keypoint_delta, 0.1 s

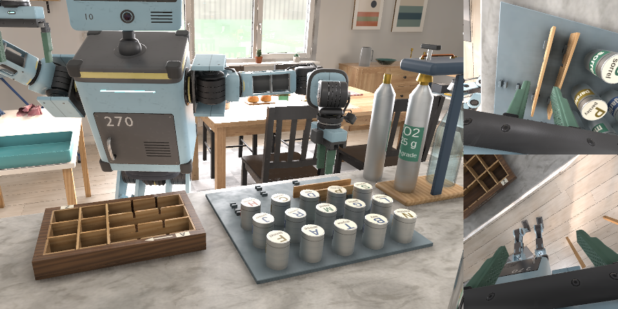R -524 115 991, 0 100 0, -100 0 3, 110. L 269 411 1000, 0 100 0, 31 0 -95, 34. Base. Camera 505, 0 35 94, 100 -1 0

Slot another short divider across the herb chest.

R500500500 L499504500500501500500501500
